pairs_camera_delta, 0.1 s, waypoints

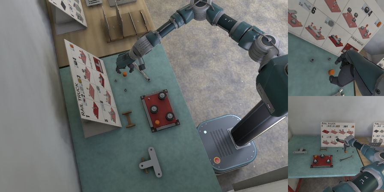R -102 -132 1363, 1 42 91, -100 9 -3, 26, tips 15 18 124, 15 75 126, 6 43 74, -10 41 66, -21 39 60. Base. Camera 1245, 0 -42 -91

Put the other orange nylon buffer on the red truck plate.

position x=-7 y=-5 z=+12 rotation rx=-0.3 ry=-0.4 rz=+0.7 grip=-1 thumb thumb_x=+0 thumb_y=+1 thumb_z=+0 index index_x=-1 index_y=+0 index_z=+0 middle middle_x=+0 middle_y=+0 middle_z=-1 ring ring_x=+0 ring_y=+0 ring_z=+0 little little_x=-1 little_y=+1 little_z=-1 | base forward=+0 left=-1 turn_left=+0.0
